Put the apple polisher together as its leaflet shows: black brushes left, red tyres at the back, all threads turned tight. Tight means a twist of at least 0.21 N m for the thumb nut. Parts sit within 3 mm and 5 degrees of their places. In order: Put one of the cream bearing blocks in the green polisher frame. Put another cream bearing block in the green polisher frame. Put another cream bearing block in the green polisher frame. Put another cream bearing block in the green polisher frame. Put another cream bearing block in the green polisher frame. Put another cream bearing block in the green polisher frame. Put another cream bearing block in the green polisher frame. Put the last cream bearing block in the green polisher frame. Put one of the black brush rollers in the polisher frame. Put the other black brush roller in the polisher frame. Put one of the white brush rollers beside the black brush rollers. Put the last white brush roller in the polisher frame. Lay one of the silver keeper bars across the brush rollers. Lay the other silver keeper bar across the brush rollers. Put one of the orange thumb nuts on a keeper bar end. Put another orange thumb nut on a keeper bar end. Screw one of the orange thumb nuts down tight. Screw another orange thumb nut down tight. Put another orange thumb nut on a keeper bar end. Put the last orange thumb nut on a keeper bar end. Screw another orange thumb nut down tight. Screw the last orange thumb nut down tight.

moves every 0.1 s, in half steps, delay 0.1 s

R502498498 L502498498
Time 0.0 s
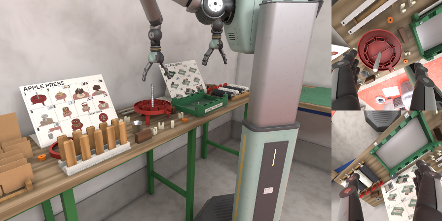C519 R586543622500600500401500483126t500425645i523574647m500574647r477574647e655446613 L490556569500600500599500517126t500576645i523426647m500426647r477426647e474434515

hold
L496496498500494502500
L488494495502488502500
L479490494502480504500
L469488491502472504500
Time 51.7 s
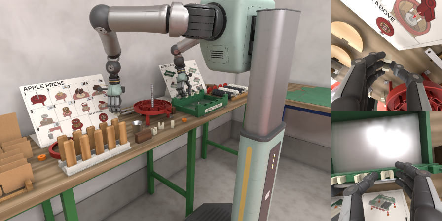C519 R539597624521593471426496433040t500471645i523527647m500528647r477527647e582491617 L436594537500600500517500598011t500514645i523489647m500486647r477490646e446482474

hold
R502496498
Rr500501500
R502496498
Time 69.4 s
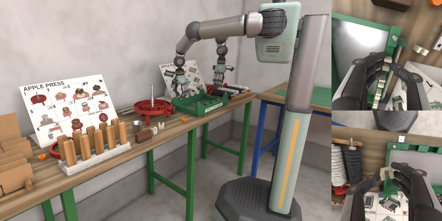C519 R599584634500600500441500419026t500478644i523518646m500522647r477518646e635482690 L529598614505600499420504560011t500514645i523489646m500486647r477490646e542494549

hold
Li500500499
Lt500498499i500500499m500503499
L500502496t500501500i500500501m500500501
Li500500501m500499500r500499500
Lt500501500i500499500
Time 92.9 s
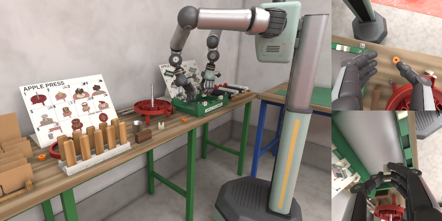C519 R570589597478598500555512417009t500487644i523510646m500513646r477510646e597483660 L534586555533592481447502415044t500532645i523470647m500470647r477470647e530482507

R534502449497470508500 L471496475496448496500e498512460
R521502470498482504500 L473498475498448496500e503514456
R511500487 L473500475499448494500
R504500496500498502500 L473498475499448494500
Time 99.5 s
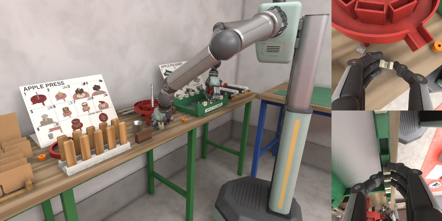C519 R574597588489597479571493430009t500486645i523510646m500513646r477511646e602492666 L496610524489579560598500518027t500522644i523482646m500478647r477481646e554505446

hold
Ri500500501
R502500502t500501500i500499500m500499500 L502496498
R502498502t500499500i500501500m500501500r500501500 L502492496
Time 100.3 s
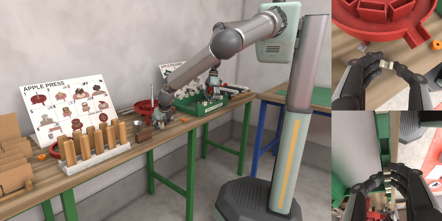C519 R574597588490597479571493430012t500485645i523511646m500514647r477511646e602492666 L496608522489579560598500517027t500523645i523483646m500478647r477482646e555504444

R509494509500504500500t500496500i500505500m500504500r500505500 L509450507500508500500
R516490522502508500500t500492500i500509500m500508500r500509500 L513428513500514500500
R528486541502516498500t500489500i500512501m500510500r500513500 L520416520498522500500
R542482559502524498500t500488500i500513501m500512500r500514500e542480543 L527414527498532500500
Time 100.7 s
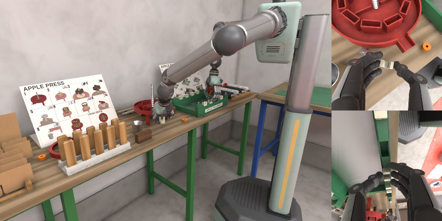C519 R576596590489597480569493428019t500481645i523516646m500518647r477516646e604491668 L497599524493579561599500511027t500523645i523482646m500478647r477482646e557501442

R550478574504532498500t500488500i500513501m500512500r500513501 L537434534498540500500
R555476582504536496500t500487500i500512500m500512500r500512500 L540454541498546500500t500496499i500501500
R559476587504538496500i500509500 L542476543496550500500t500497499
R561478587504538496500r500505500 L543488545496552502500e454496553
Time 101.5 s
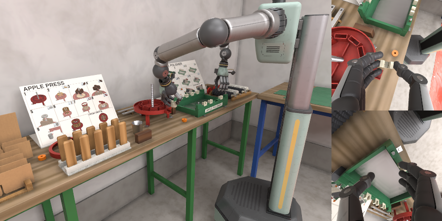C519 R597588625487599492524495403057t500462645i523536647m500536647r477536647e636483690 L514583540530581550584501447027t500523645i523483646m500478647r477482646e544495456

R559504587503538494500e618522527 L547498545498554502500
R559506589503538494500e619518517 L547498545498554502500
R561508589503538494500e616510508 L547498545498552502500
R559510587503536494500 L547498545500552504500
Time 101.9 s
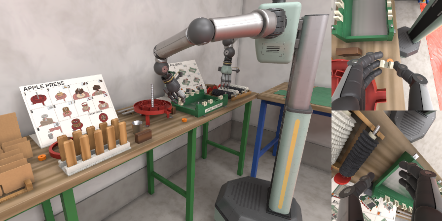C519 R610588644489599497495496400057t500462645i523536647m500536647r477536647e663486696 L524584549546583532557501418027t500523645i523483646m500478647r477482646e536494472

R559510587503538494500 L548500543500554504500
R557508587501538494500 L548498543500552504500e477472598
R557508589501538494500 L547498545500552502500e485468605
R559508589501538494500 L547498545500554502500
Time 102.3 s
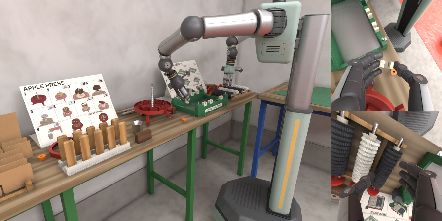C519 R622590663493600500467497405057t500462645i523536647m500536647r477536647e686488695 L535584559552584513521502402027t500523645i523483646m500478647r477482646e531490490

R557508587501538494500 L548500543500552504500e497484602
R557506585501538494500 L548498543502552504500e507466605
R552506576501534494500 L548500541502552502500
R545506565498530496500 L550500544502552502500
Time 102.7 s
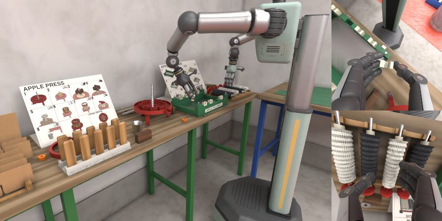C519 R636593685498600501439499421057t500462645i523536647m500536647r477536647e705491689 L546584570550586489476502403027t500523645i523483646m500478647r477482646e531483518

R531504546498522498500 L553502546502548502500
R519500526500512498500 L557504550504542504500
R509498509502506498500 L564504555504530504500
R502498500 L572506560504518502500e530506572
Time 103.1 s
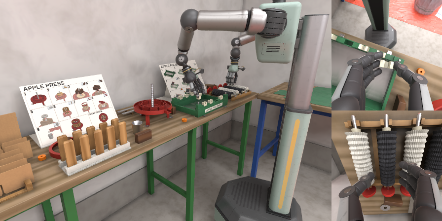C519 R642594695500600499429499430057t500462645i523536647m500536647r477536647e708491687 L558585581542587475445502416027t500523645i523483646m500478647r477482646e536482537

L579508567506508503500e529512564
L579510567506500505500e530518556
L572512562
L561512551504500502500
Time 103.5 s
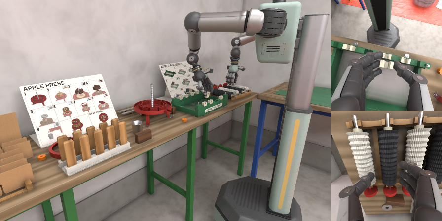C519 R642594695500600500428500430057t500462645i523536647m500536647r477536647e708491687 L572587594539589475441503419027t500523645i523483646m500478647r477482646e541484547

L545510535504500502500
L526508519
L513504507
hold
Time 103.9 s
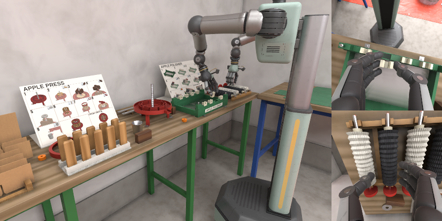C519 R642594695500600500428500430057t500462645i523536647m500536647r477536647e708491687 L582589603537590476441503419027t500523645i523483646m500478647r477482646e545488554

hold
hold
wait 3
R500496496 L499500494
R499496494
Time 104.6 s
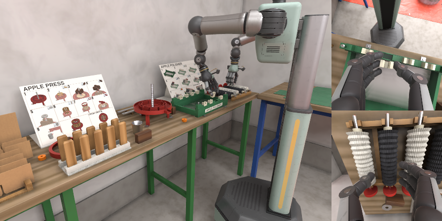C519 R642594695500600500428500430057t500462645i523536647m500536647r477536647e708491687 L582589603538590476441503419027t500523645i523483646m500478647r477482646e546488554

hold
L500498496
R502498498
hold
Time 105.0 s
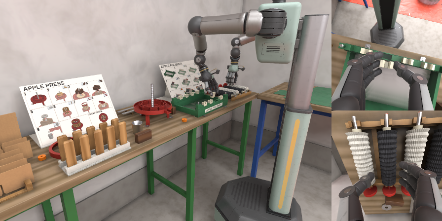C519 R641594694500600500428500430057t500462645i523536647m500536647r477536647e708491687 L582590602538590476441503419027t500523645i523483646m500478647r477482646e545488554

hold
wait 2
R501504494
R501512492500502500500
R499522490500504500500
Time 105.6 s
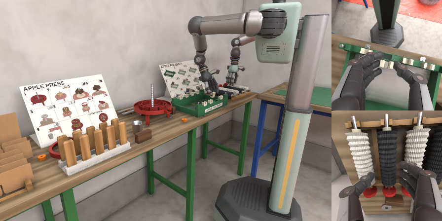C519 R641595694500600500428500430057t500462645i523536647m500536647r477536647e708491687 L582589602538590476441503419027t500523645i523483646m500478647r477482646e545488554

R499530488500504500500
R501532490500504500500
R501528494
R500526496
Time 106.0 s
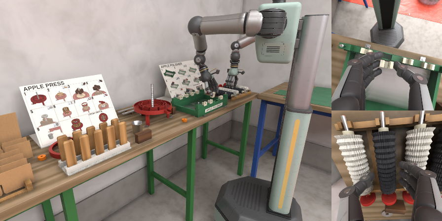C519 R641602692500600500426500432057t500462645i523536647m500536647r477536647e704491689 L582589602538590476441503419027t500523645i523483646m500478647r477482646e545488554

R502522498t500502500i500498500m500498500r500498500
R502516496t500505500i500495500m500495500r500495500
R500510498t500509500i500491500m500491500r500491500
Rt500511500i500489500m500489500r500489500
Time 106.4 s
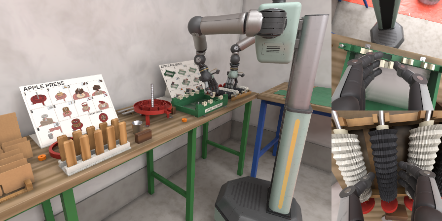C519 R641606692500600500426500432052t500464645i523533647m500534647r477534647e702491690 L582589602538590476441503419027t500523645i523483646m500478647r477482646e545488554

Rt500502500i500499500m500499500r500499500
Rt500509498i500498499m500498499r500498499
Rt500516496i500495498m500495498r500495498
Rt500517495i500493498m500493498r500493498
Rt500517495i500490498m500490498r500491498
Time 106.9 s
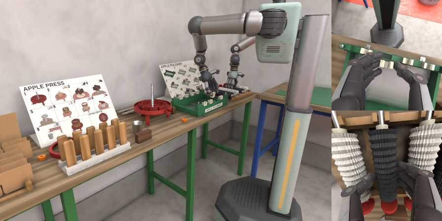C519 R641606693500600500426500432048t500466645i523532647m500532647r477532647e702491690 L582590602538590476441503419027t500523645i523483646m500478647r477482646e545488554

Rt500517496
Rr500490498
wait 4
R502496496 L509504491502504504500
R500490496 L520510484503506508500
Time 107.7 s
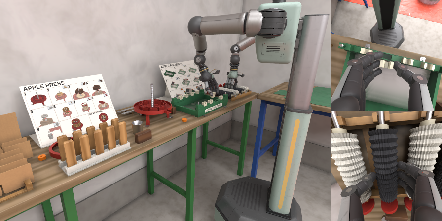C519 R641606692500600500426500432047t500467645i523532646m500532647r477532646e702491690 L582589602538590476441503419027t500523645i523483646m500478647r477482646e545488554

R500482498 L526512481505508511500
R500470498 L524512480507508511500
R500450496 L516508486
R495428493 L507504491
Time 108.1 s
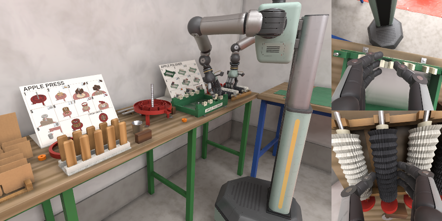C519 R641603693500600500426500432047t500467645i523531646m500531647r477531646e704491689 L586592600530593477436502423027t500523645i523483646m500478647r477482646e545489553

R488422485 L503504494502500502500
R477426471 L503508494
R461442454 L501510494502500502500
R446458442 L500508496
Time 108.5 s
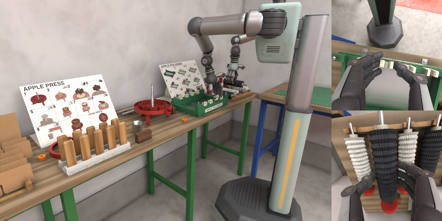C519 R638587688500600500426500433047t500467645i523531646m500531647r477531646e705490689 L587594599528594478436501423027t500523645i523483646m500478647r477482646e545490553

R437476433 L500506496500500498500
R435490429500498500500 L502504496496500496500
R443504433 L498504498489500491500
R456512445e421492520 L496504502483500486500
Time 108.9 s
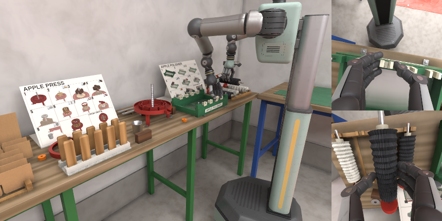C519 R626583676500600500427500432047t500467645i523531646m500531647r477531646e692488693 L587595598529593478436502423027t500523645i523483646m500478647r477482646e545491553

R472514463 L493504505480500482500
R482508478 L493504505482500482500m500505498
R495504487 L496502502487500489500
R499498494 L498500500493500493500
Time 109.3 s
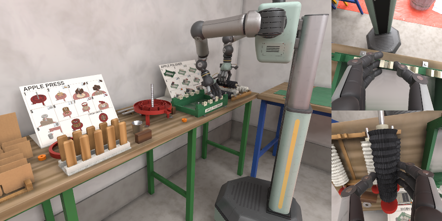C519 R619586668500600500427500432047t500467645i523531646m500531647r477531646e680488696 L586597600541585466436500423027t500523645i523483646m500478647r477482646e551494561

L500498498
hold
hold
hold
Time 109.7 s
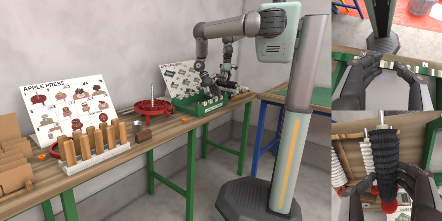C519 R619587667500600500427500432047t500467645i523531646m500531647r477531646e679488696 L586597600543582463436499423027t500523645i523483646m500478647r477482646e553495563

L502500496
L502502496
L500504496
hold
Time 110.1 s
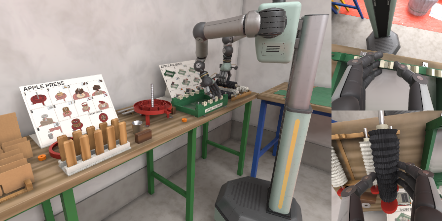C519 R618587667500600500427500432047t500467645i523531646m500531647r477531646e679488696 L586597600543582463436499423027t500523645i523483646m500478647r477483646e553495563

hold
Lt500496499m500506499
hold
Lt500495499i500501500
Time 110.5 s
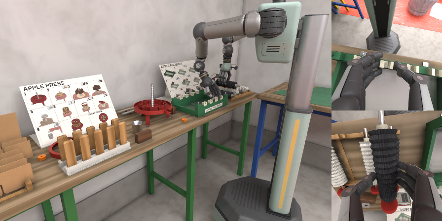C519 R618587667500600500427500432047t500467645i523531646m500531647r477531646e679488696 L586597600543582463436499423027t500523645i523483646m500478647r477483646e553495563

Lt500496499m500505499r500500501
Lt500499500i500501500m500502499r500500501
L503500494t500501500i500499500m500500499r500499500
Lt500501500i500498500m500499500
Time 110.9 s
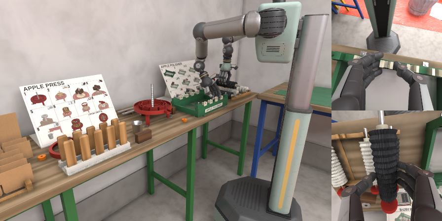C519 R618587667500600500427500432047t500467645i523531646m500531647r477531646e679488696 L586597600543582463436499423028t500523645i523484646m500477647r477483646e553495563

R500496496 L503498494t500502500r500498500
R493494489 Li500498500m500499500r500498500
R484492478 L502494496t500503500i500496500m500497500r500496500
R468488462 L502484496t500506500i500491500m500495500r500490501
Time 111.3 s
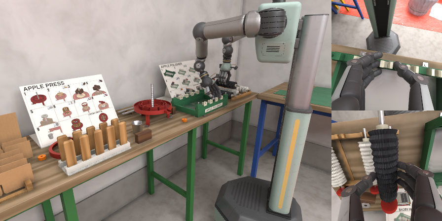C519 R617586665500600500427500432047t500467645i523531646m500531647r477531646e677487696 L586597600543582463436499423031t500525645i523481646m500476647r477481646e553495563

R453484447 L500474496t500505500
R441482433500498500500 L493458487502500502500i500494501
R435480427e386486492 L487446472504500504500e471446471
R430480420e375474483 L477450449507500507500i500498500e458436445
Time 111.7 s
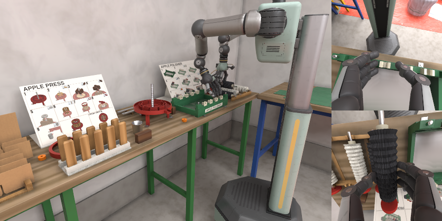C519 R605583652500600500428500431047t500467645i523531646m500531647r477531646e656486696 L584588597542584464436499423040t500529645i523473647m500472647r477473646e549488559

R430480420e378468471 L468464428509500511500e449446428
R432484420e385478463 L461480413513500513500e442462405
R432490422e394490458 L454494403514500516500e443476391
R430496422500498500500e399500451 L453502398514500516500e450492386
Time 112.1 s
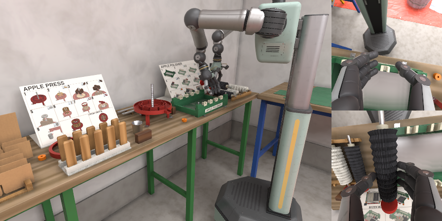C519 R592581637500600500427500431047t500467645i523531646m500531647r477531646e637481690 L577584583534589471436499423040t500530645i523472646m500472647r477472646e540480545

R430500422e403506445 L453506398514500516500e462494385
R432502422e408492438 L453510398514500518500e470488384
R432502422e411482428 L453512398514500518500e480488385
R430500420e417490427 L452514400514500518500e489488382
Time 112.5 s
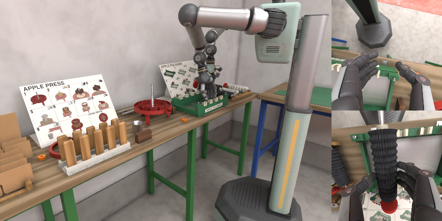C519 R575582619501600500428501431047t500467645i523531646m500531647r477531646e610479674 L564586559521596482436500423040t500530645i523472646m500472647r477472646e531477513

R430502420500498502500e428504426 L451514398516500518500e498500369
R432502422e436510425 L454514403516500516500e508526352
R433502426e442510423 L454514403514500516500e522538348
R439502431e450510426 L457514411512500515500e535536361
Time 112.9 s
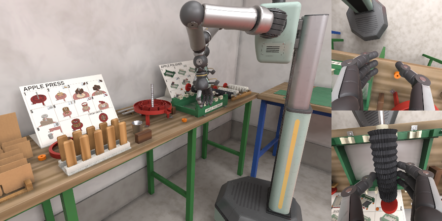C519 R561583604500600500429500430047t500467645i523531646m500531647r477531646e599480661 L555590540510599493436501423040t500530645i523472646m500472647r477472646e531478490

R448502442e461510435 L466510426510500515500e541530384
R466500460e475506453 L478506447507500511500e533522417
R480498480 L487502470503500506500e523512452
R494498495 L497500490
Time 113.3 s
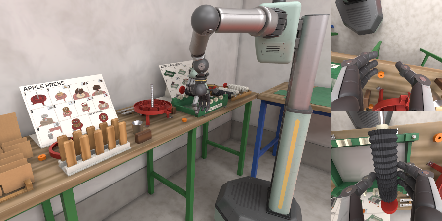C519 R551584592500600500429500430047t500467645i523531646m500531647r477531646e590482647 L547592525501600500436501423040t500530645i523472646m500472647r477472646e540484463

R500496500 L502498500500500502500
L502498502
hold
hold
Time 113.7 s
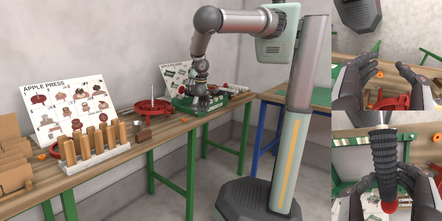C519 R550584591500600500429500430047t500467645i523531646m500531647r477531646e590482646 L547592525500600500436500423040t500530645i523472646m500472647r477472646e541485461

R504496500
hold
hold
hold
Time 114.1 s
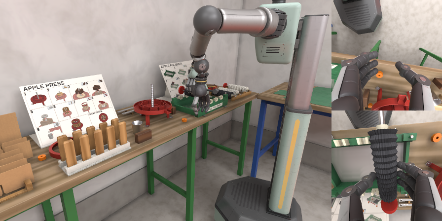C519 R550584591500600500429500430047t500467645i523531646m500531647r477531646e590482646 L547592525500600500436500423040t500530645i523472646m500472647r477472646e541485461

hold
R504496504 L504498504
hold
hold
hold
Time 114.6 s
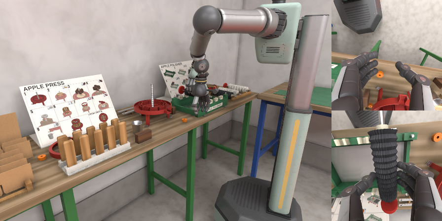C519 R550584592500600500429500430047t500467645i523531646m500531647r477531646e590482646 L547592525500600500436500423040t500530645i523472646m500472647r477472646e541485461

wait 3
R497498506
R491500511
R480506516
R474512519
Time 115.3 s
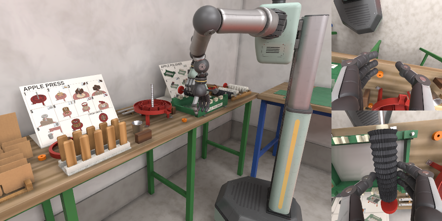C519 R549584593500600500429500430047t500467645i523531646m500531647r477531646e590483647 L547592525500600500436500423040t500530645i523472646m500472647r477472646e541485461

R480520516
R491526509
R500530504
R502528502
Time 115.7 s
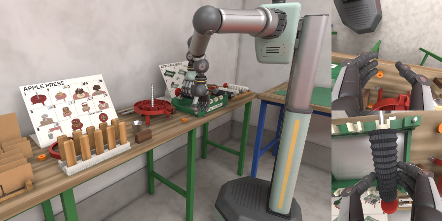C519 R544589596500600500429500430047t500467645i523531646m500531647r477531646e589486645 L547592525500600500436500423040t500530645i523472646m500472647r477472646e541485461

R504524500
R504522500e497510492
R502516502
R502510500
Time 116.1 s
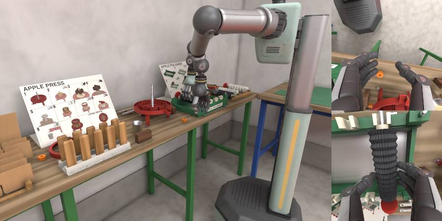C519 R544596596500600500429500430047t500467645i523531646m500531647r477531646e589489644 L547592525500600500436500423040t500530645i523472646m500472647r477472646e541485461

L504498500
hold
hold
hold
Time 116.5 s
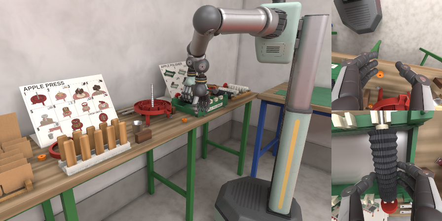C519 R544597596500600500429500430047t500467645i523531646m500531647r477531646e589490644 L547592525500600500436500423040t500530645i523472646m500472647r477472646e541485461

R504500500t500509498i500495499m500495499r500496499
Rt500501500i500499500m500499500r500500501
R504498500t500499500i500501500m500501500r500501500
hold
Rt500499500i500501500m500501500r500501500
R502494500i500501500m500501500r500501500
R502484500t500497500i500504500m500504500r500503500
R504474502t500497500i500503500m500503500
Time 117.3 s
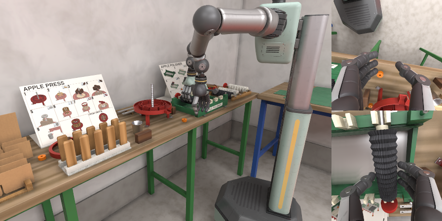C519 R544596596500600500429500430051t500464645i523533647m500533647r477533647e589490644 L547592525500600500436500423040t500530645i523472646m500472647r477472646e541485461

R509456507t500498500
R516442516i500501500m500501500
R531446531r500501500
R547456545
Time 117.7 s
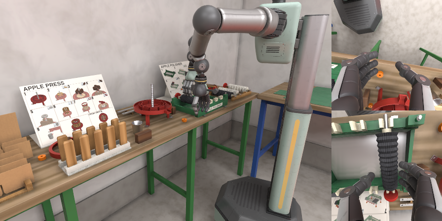C519 R546587598500600500429500430056t500463645i523536646m500536647r477536647e590485647 L547592525500600500436500423040t500530645i523472646m500472647r477472646e541485461

R562476559e540476561
R571492570
R573506572
R575510572500502498500
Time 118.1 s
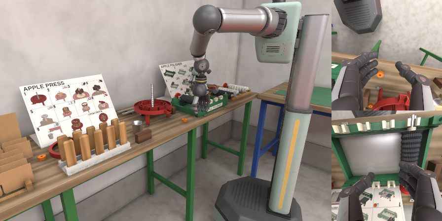C519 R559583611499600500429500430056t500463645i523536646m500536647r477536647e599479662 L547592525500600500436500423040t500530645i523472646m500472647r477472646e541485461

R575510572
R575510572e570502562
R575512572500502500500e574498558
R575512572e579498555
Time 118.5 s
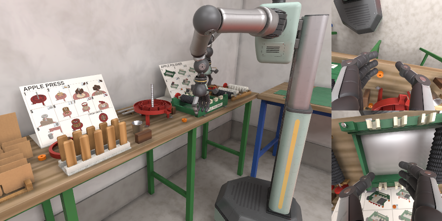C519 R574585627500600500428500431056t500463645i523536646m500536647r477536647e614480677 L547592525500600500436500423040t500530645i523472646m500472647r477472646e541485461

R577512573
R575512572
R574510574
R573510572500502500500
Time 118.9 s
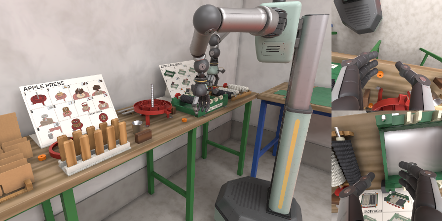C519 R590588643500600500427500431056t500463645i523536646m500536647r477536647e632481689 L547592525500600500436500423040t500530645i523472646m500472647r477472646e541485461

R573512570
R573512568
R566512563e599524515
R556512554e582520507
